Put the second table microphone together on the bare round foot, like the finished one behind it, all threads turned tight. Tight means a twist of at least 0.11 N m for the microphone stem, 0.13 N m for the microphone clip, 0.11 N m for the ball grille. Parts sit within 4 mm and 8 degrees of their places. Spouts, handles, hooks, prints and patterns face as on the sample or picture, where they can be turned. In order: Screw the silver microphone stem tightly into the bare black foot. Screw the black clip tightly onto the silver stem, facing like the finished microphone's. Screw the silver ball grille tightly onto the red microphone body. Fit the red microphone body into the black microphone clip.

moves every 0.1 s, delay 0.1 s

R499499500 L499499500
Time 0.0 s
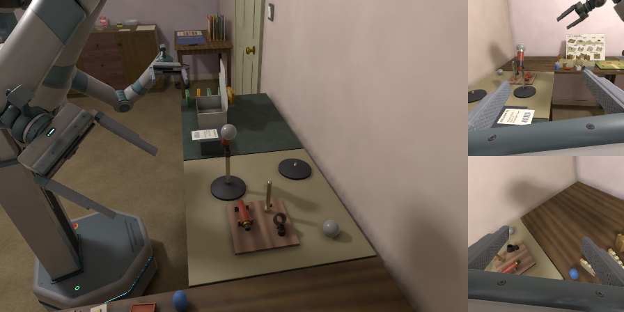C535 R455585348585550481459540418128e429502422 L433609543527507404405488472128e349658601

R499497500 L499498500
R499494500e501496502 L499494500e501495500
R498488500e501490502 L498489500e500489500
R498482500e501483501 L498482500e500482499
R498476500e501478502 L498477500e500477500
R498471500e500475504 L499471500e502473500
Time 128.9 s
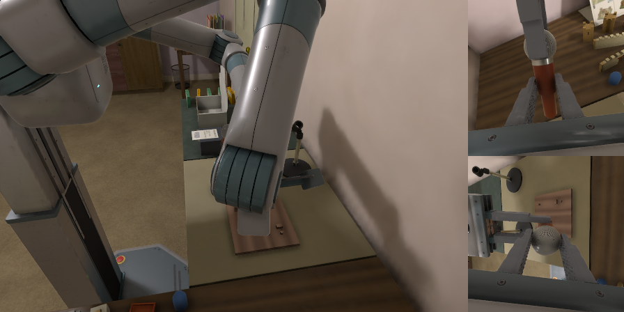C535 R515605355516577561488563423048e517493371 L517616360506559419401516504032e493562496

R499499501509548538500
R498499501509548538500
R498499501509548538500
R498499501508540531500
R499499501505524519500
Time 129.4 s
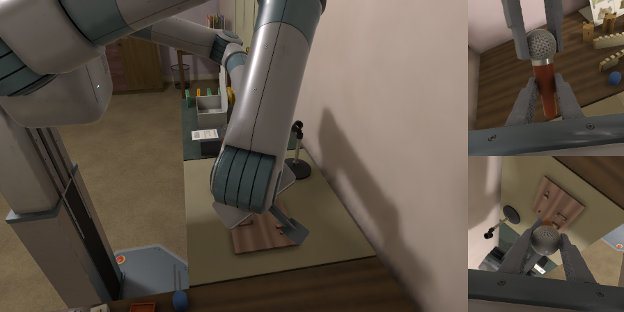C535 R515606355516577561414542470048e516491370 L517616360506559419401516504032e493562496

R499499501502510509500
hold
hold
hold
R498499501500502501511
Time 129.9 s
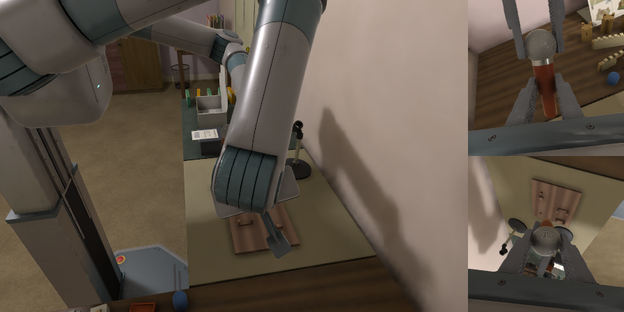C535 R515606355515577561404527489048e516491370 L517616360504559419401515505032e494561496

hold
hold
R499499501
R499498501500500500513
R498494498
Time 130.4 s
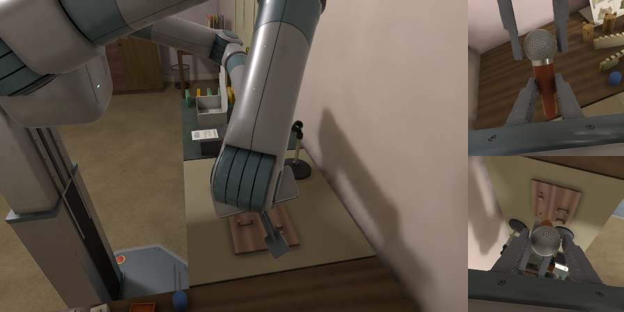C535 R515606355516578561404527491059e516491370 L517616360506559419401516504032e493562496

R496488493
R494478484
R491470478500499499500 L498498502
R487468480499495495500 L501497507
R482472487498489491500 L504497515499499500500
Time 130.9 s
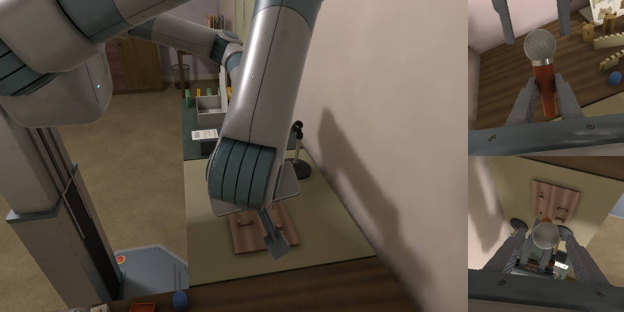C535 R514600350516578561404527490072e515487367 L517616360506559419401516504032e493562496

R479480496497485489500 L511495529499498501500
R479488503497484488500 L518495543499497502500
R481493508497484488500 L524493554499496503500
R483495508497486489500 L526494559499496503500
R486496506498489491500 L527493561499496503500
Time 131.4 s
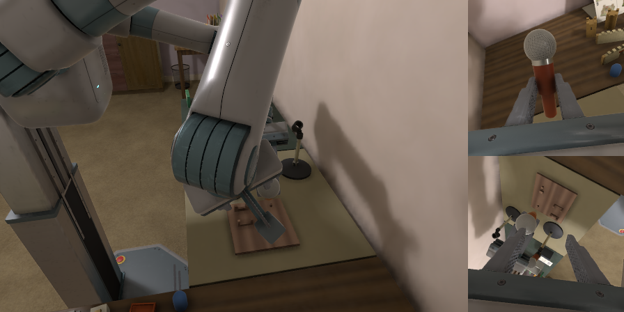C535 R506592348516577561413540471072e512480364 L523615373507558419401514501032e491560507

R489497504499492494500 L527493562499496503500
L528493562499496503500
L528493562499495502500
L528493562498495502500
L528493563498495503500e482502527
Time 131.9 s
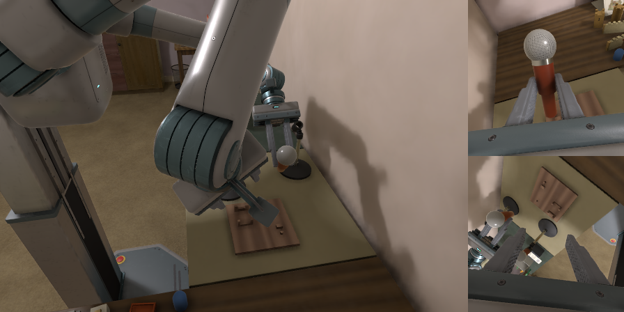C535 R502591349516577561421547461072e511478364 L536613400510558419401509495032e483561525

L527494563498496503500
L528493562499496503500
L528494562499496503500
L528493561499495503500
L528493561499495503500
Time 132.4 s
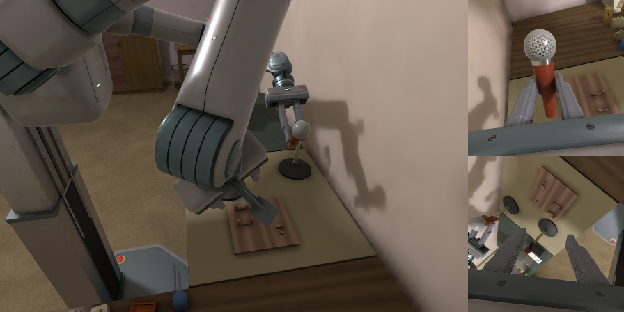C535 R502591349515577561421547461072e512478364 L549610427512557418401504488032e475562536

L528493561499495502500
L528493562498496502500
L526495561498496502500
L521502556499496502500
L515509549499497502500
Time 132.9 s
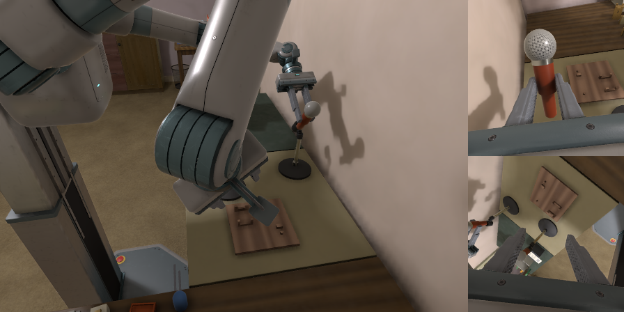C535 R502591350515577561421547461072e512478364 L562608454515555418402500482032e473561540

L507514535500498501500
L501514522
L498509510
hold
L498500501
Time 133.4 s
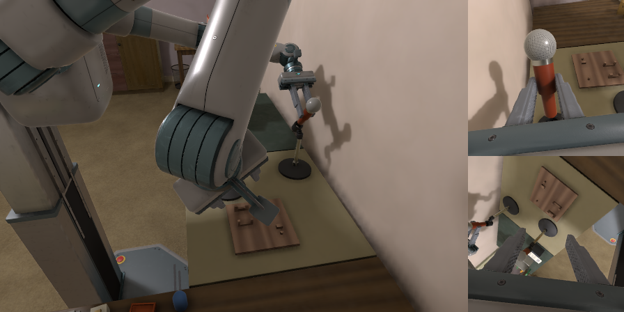C535 R502591350515577561421547461072e512478364 L566614469516555418402498479032e472563540

hold
hold
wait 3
R498500498 L499497497
hold
hold
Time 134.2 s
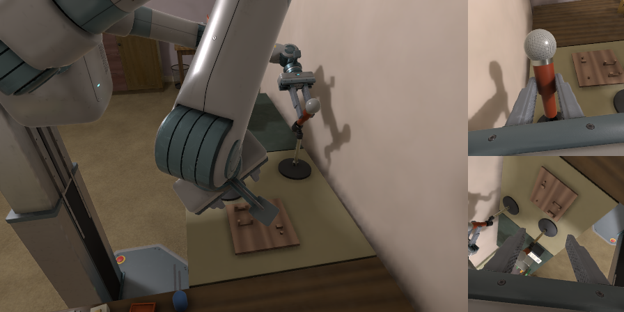C535 R502591349515577561421547461072e512478364 L566614469516555418402498479032e472563540

hold
R499499499
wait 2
L497501502
L497504504
L496506506
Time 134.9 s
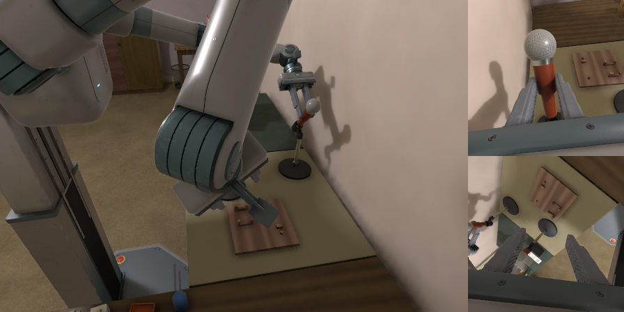C535 R502591349515577561421547461072e512479363 L566614469516555418402498479032e472563540

L497506506
L497505505
L497505505
L497506505
L496509507
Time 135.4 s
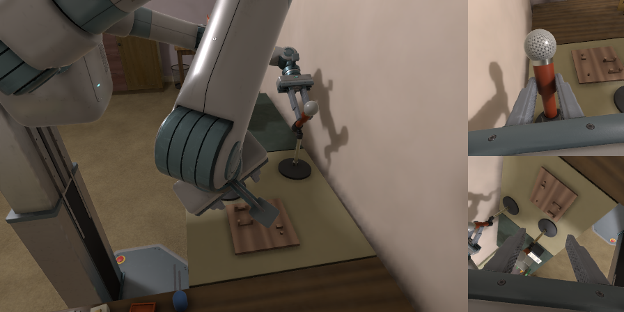C535 R502591349515577561421547461072e512479363 L566617471517555418402499479032e471565540

L495515510
L495520513
L494523515
L494524516
L494522514
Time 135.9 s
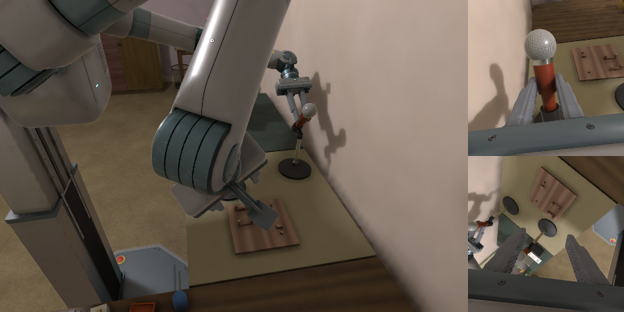C535 R502591348516577562421547461072e512479363 L565621473517554417402499479032e471567539

L495520513
L495517511
L495516510
hold
hold
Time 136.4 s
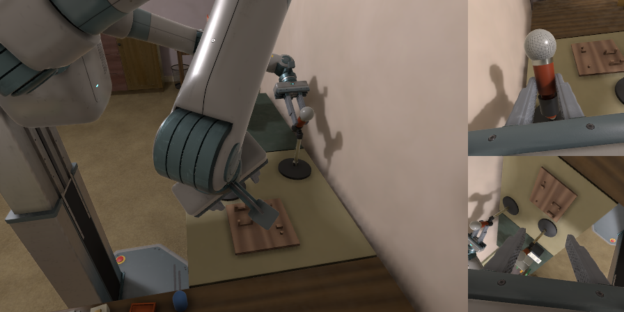C535 R502591349515577562421547461072e512479363 L564626476517554417402499479032e470569538

hold
hold
L496509506
L496511507
hold
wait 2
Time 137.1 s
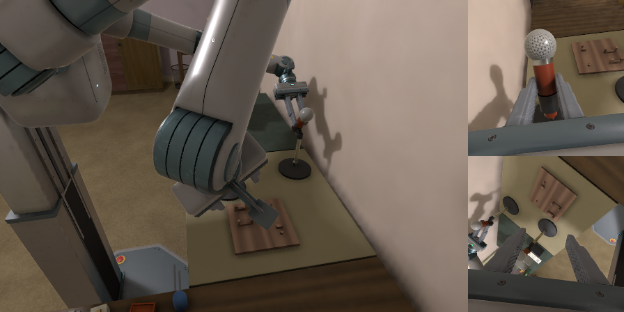C535 R502591349515577562421547461072e512479363 L564627477517554417402499479032e470570538

hold
L496509506
L496510506
L496510506
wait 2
L496508505
L497506504502500501500
L497504503501500501500
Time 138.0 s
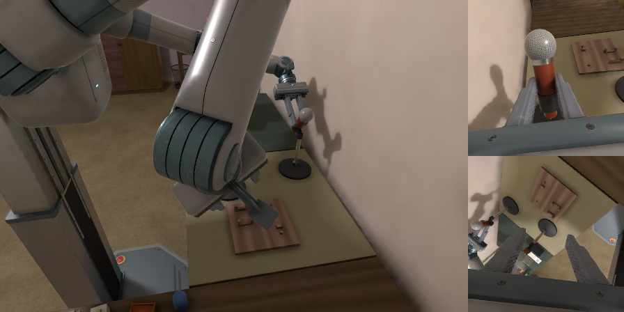C535 R502591349515577562421547461072e512479363 L564627477517553417402499479032e470570538

L497501502
L498499501500500500500
L498497500
hold
hold
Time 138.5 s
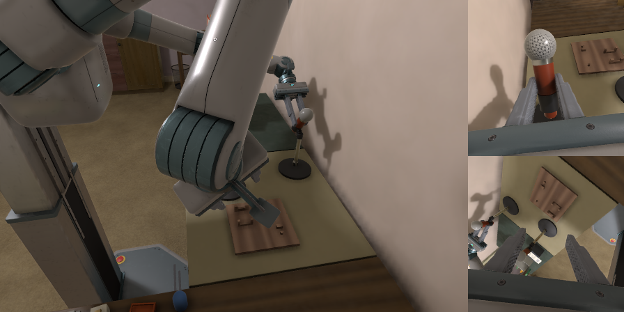C535 R502591349515577561421547461072e512479363 L564627477517553417402499479032e470570538

hold
hold
L497499501500500500510
hold
hold
hold
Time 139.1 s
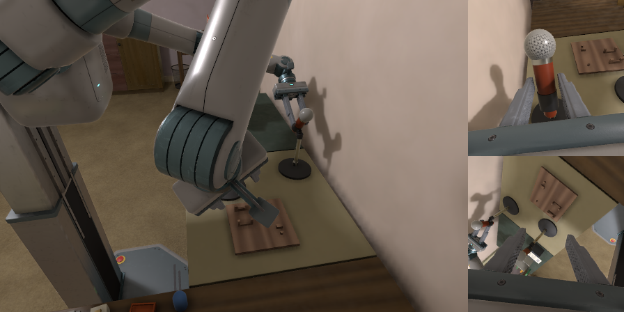C535 R502591349515577561421547461072e512478363 L564627478517553417402499479042e469570539

hold
L498497503
L497492509500500500528
L494483521
L492476530
L491471536e494482517
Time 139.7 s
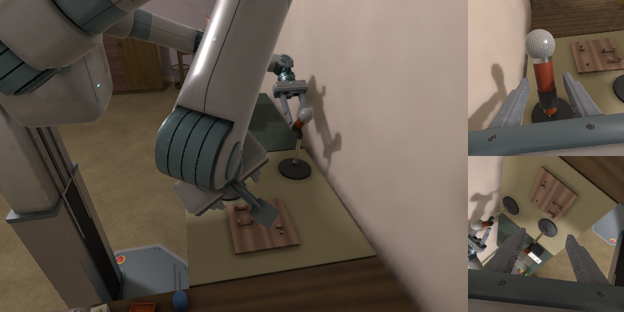C535 R502591349515577561421547461072e512479363 L563625480517553417402498479070e469569540

L491470535e495482515
L492475528e497485511
L494482519e499490506
L496490509
hold
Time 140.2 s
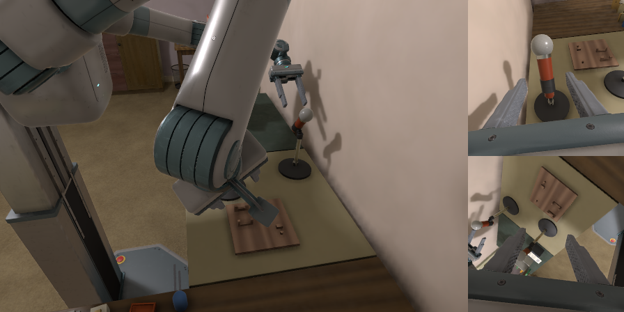C535 R502591349515577561421547461072e512479363 L561614494517553417402499479070e465562548

hold
hold
hold
hold
hold
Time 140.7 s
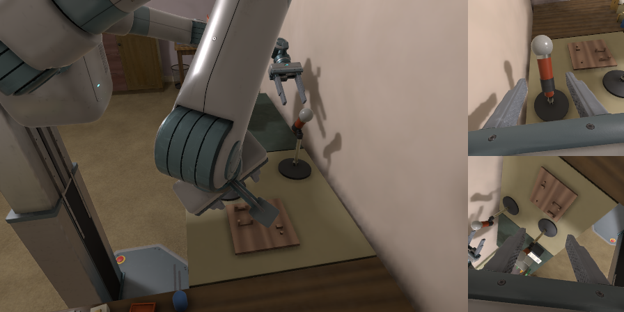C535 R502591349515577561421547461072e512479363 L560613495517553417402498479070e465561548

hold
hold
hold
hold
hold
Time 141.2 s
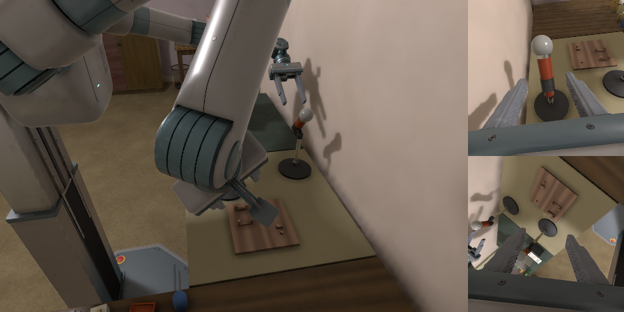C535 R502591349515577561421547461072e512479363 L560613495517553417402498479070e465561548

done
